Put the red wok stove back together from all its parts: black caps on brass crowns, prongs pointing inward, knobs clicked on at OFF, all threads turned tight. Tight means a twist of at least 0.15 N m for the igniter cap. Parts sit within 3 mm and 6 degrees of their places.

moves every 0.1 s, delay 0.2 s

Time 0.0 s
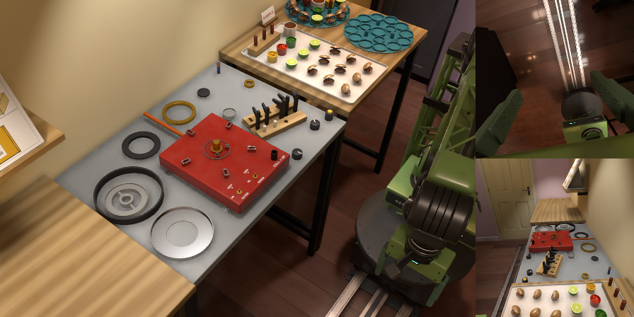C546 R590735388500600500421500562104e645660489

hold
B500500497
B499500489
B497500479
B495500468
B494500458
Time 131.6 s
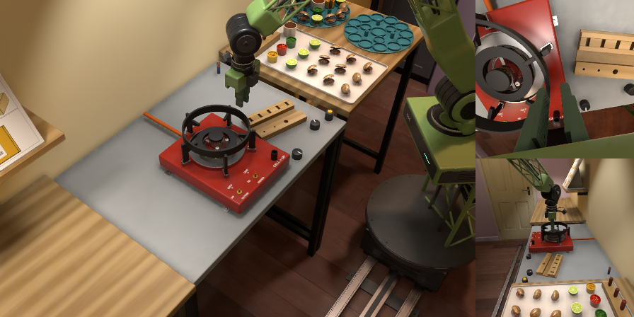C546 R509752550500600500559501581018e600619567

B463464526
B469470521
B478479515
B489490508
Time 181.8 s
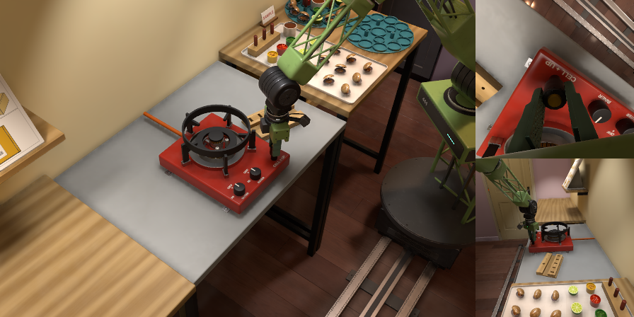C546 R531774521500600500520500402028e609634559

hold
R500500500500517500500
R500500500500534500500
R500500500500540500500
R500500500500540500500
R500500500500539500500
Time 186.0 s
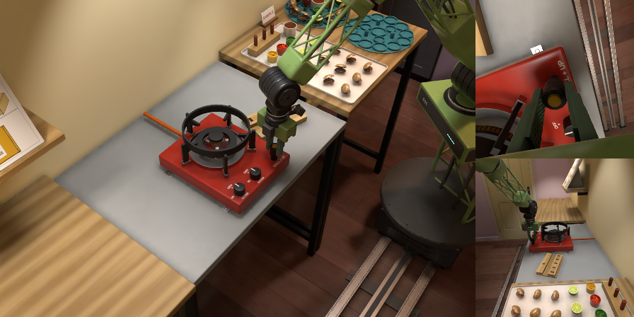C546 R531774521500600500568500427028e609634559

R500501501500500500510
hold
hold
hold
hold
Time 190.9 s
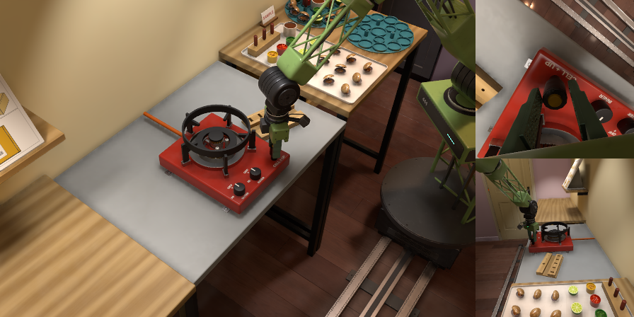C546 R531775521500600500518500402039e609635559

hold
R500500500
hold
hold
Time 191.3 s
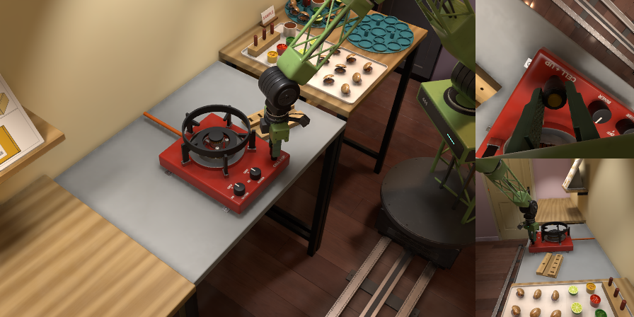C546 R531775521500600500520500402029e609635559

hold
R500500500500501500493
R500500500500501500504
hold
hold
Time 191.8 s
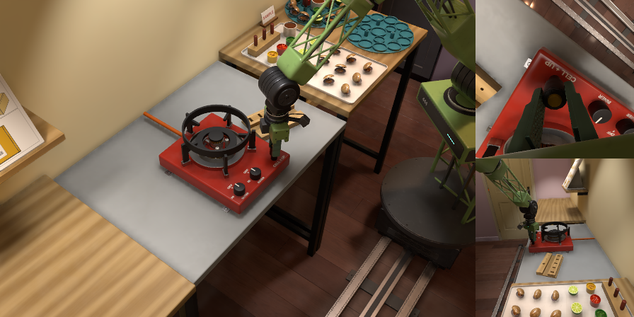C546 R531775521500600500519500402028e609635559

hold
hold
R500500500500516500500
R500500500500533500500
R500500500501539500500
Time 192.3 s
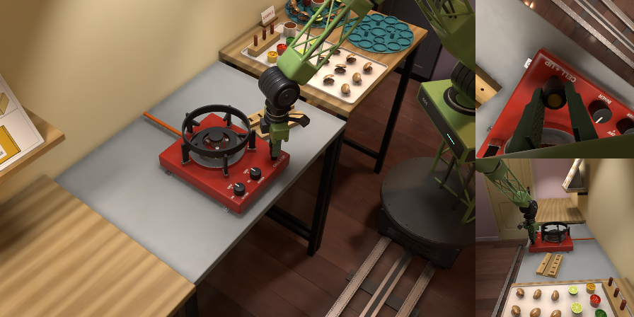C546 R531775521500600500515500401028e609635559

R500500500501540500500
R500500500500540500500
R500500500500540500500
R500500500500539500500
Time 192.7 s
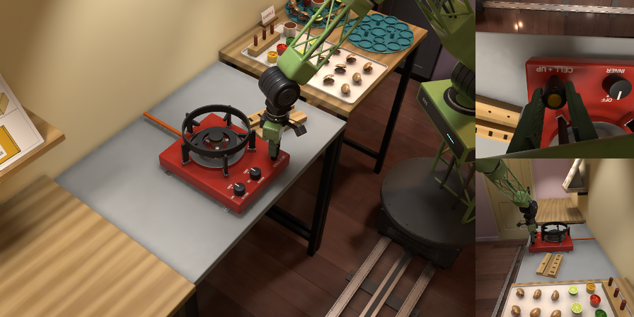C546 R531775521500600500457500410028e609635559

R500500500500539500500
R500500500500540500500
R500500499500540500500
R500500499500539500500
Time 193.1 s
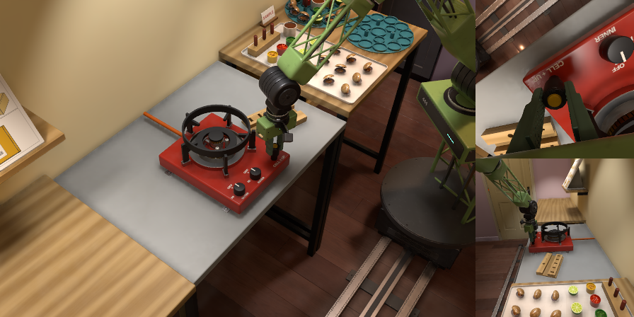C546 R531775522500600500413500451028e609634559

R500500499500539500500
R499500499500540500500
R499500499500540500500
R499500499500539500500
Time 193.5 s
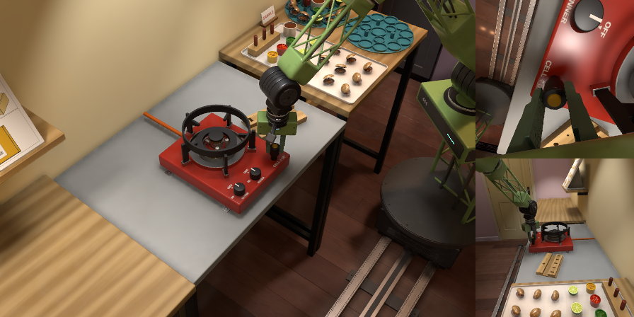C546 R532775522500600500400500510028e609634559

R499500499500539500500
R499500499500540500500
R499500499500540500500
R499500499500539500500
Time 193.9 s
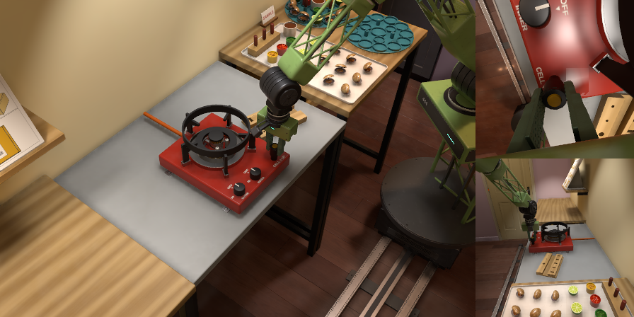C546 R532775522500600500424500565028e609634559

R498500499499539500500
R498500500499540500500
R498500500499540500500
R498500500499539500500
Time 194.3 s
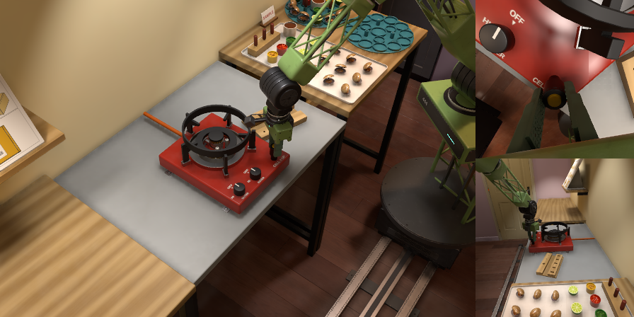C546 R532775521500600500475500597028e609634559

R498500500499539500500
R498500500499540500500
R498500500500540500500
R498500500500540500500
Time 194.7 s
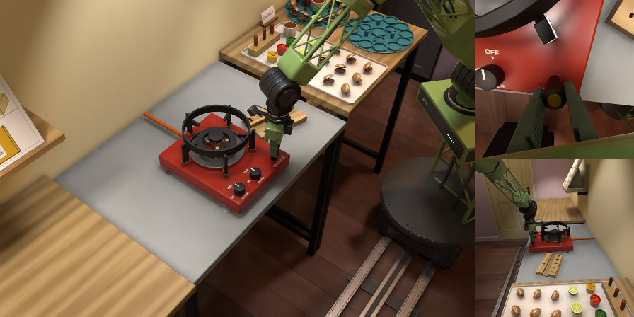C546 R532775521500600500535500594028e609634558

R498500500500540500500
R498500501500539500500
R498500501500539501500
R499501501500540501500
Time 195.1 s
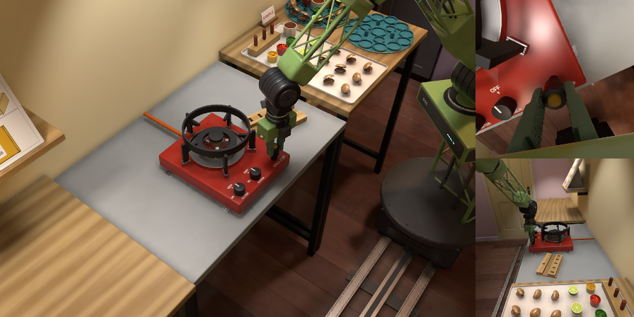C546 R532775521500600500583499556028e609635558

R499501501500540500500
R499501501500539500500
R499501501500539501500
R499501501500540501500
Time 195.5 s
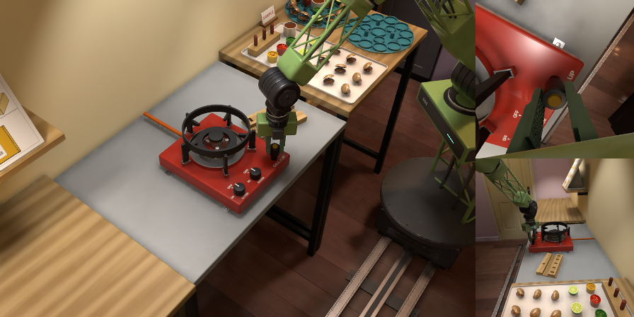C546 R532775521501600500600499499028e609635558

R499501501500540500500
R499501501500539500500
R500501501500534500500
R500501501500520500500
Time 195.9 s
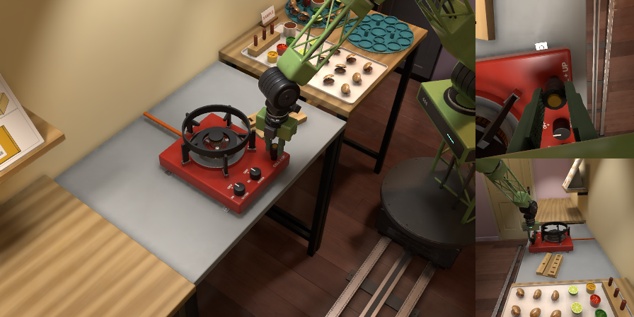C546 R531775521500600500581500442028e609635559

hold
hold
R500501501500499500510
hold
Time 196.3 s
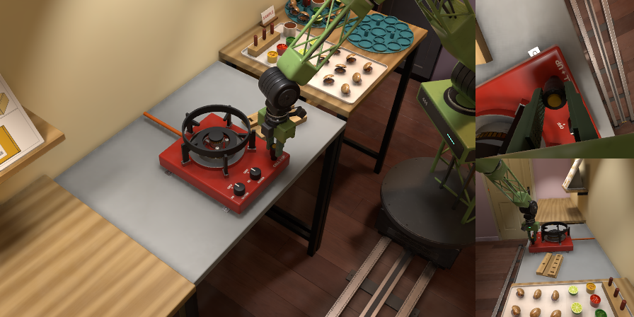C546 R531775521500600500564500423028e609635559

hold
hold
hold
R500500500500488500500
R500500500500472500500
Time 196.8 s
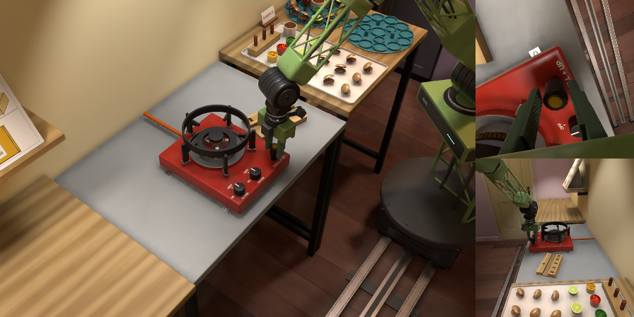C546 R531775521500600500565500424038e609635559

R500500500500463500500
R500500500500461500500
R500500500500461500500
R500500500500460500500
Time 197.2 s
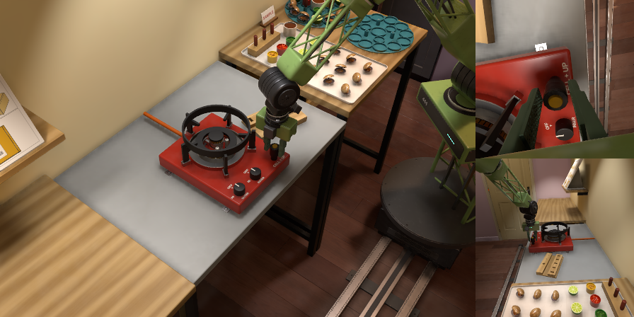C546 R531775521500600500583500445038e609635559

R500500500500460500500
R500500500500461500500
R500500500500461500500
R500500500500461500500
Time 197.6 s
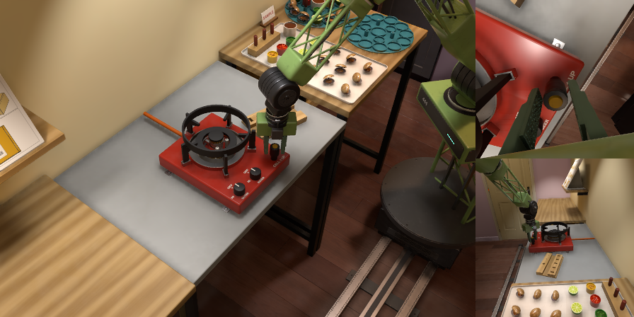C546 R531775521500600500599500510038e609635559

R500500500500461500500
R500500500500461500500
R500499500500461500500
R500499500500461500500
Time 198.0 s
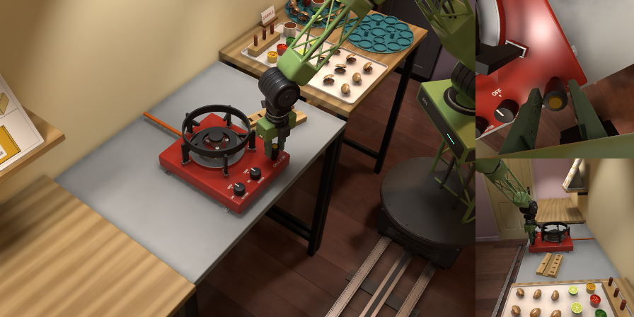C546 R531775521500600500576500565038e609635558

R500500500500461500500
R500501500500460500500
R500500500500460500500
R500500500500461500500
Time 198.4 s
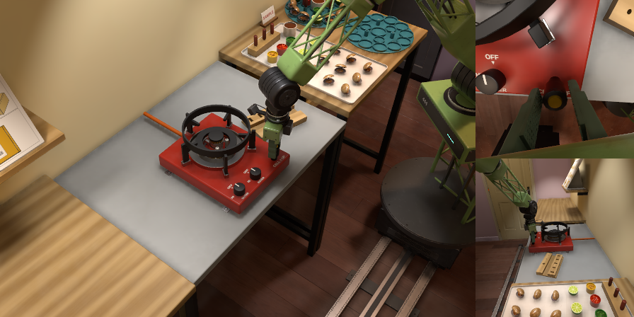C546 R531775521500600500526500597038e609635559

R500500500500461500500
R500500500500461500500
R500500500500461500500
R500500500500461500500
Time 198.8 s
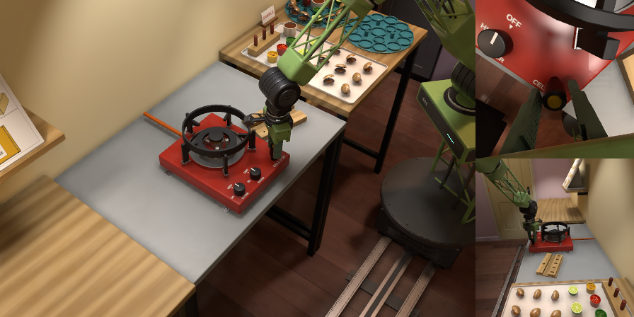C546 R531775521500600500465500594038e609635558

R500500500500461500500
R500500500500461500500
R500500500500460500500
R500500500500460500500
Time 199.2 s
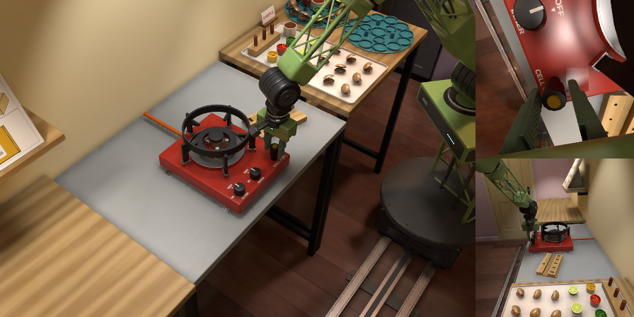C546 R531775521500600500418500557038e609635559

R500500500500461500500
R500500500500461500500
R500500500500461500500
R500500500500461500500
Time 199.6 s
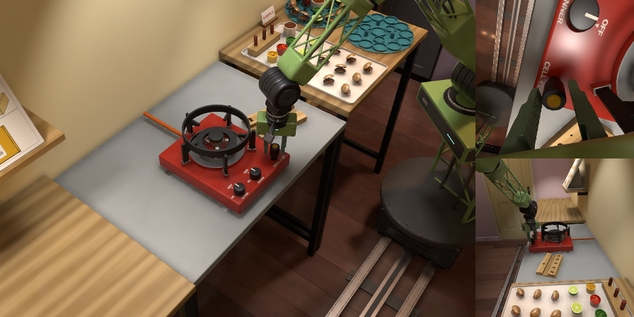C546 R531775521500600500400500500038e609635559

R500500500500461500500
R500500500500461500500
R500500500500461500500
R500500500500460500500
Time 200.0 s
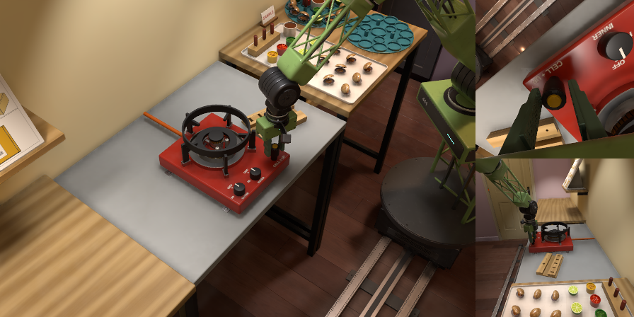C546 R531775521500600500418500443038e609635559

R500500500500461500500
R500500500500472500500
R500500500500487500500
hold
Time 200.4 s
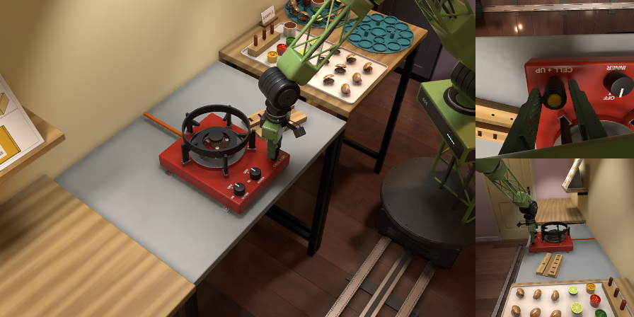C546 R531775521500600500465500406038e609635559

R500500500500500500484
hold
hold
hold
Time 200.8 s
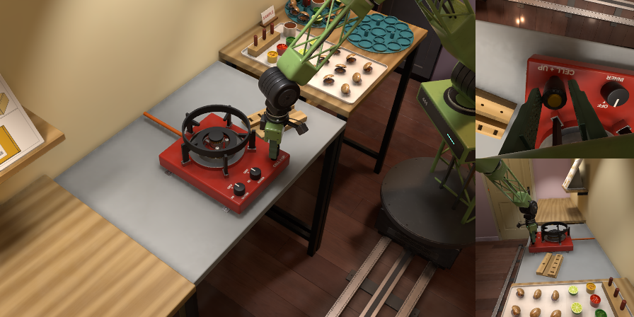C546 R531775521500600500476500403038e609635559

hold
R500500500500500500493
R500500500500500500504
hold
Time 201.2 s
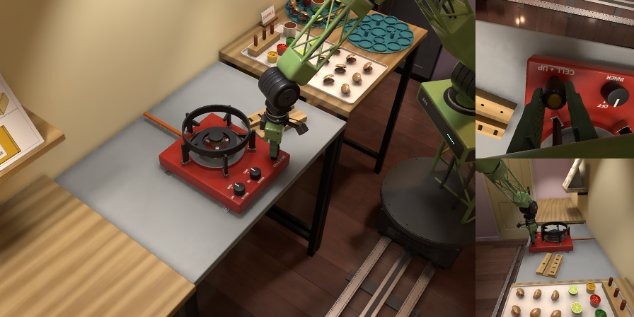C546 R531775521500600500476500403028e609635559

hold
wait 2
R500500500500517500500
R500500500500534500500
R500500500500539500500
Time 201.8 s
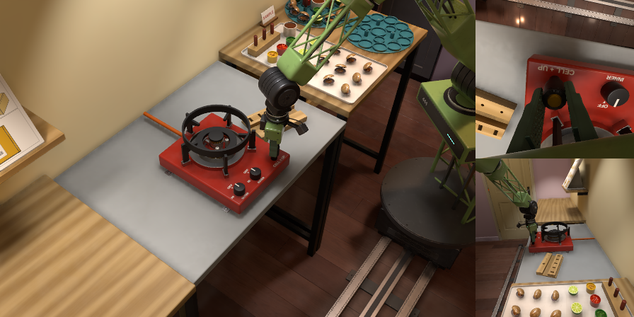C546 R531775521500600500476500403028e609635559

R500500500500539500500
R500500500500539500500
R500500500500539500500
R500500499500540500500
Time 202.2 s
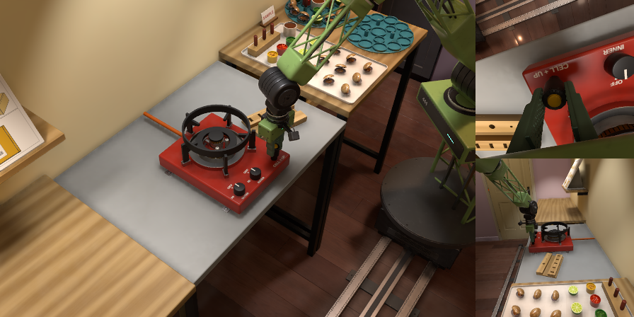C546 R531775522500600500428500430028e609635559

R500500499500540500500
R500500499500539500500
R499500499500539500500
R499500499500539500500
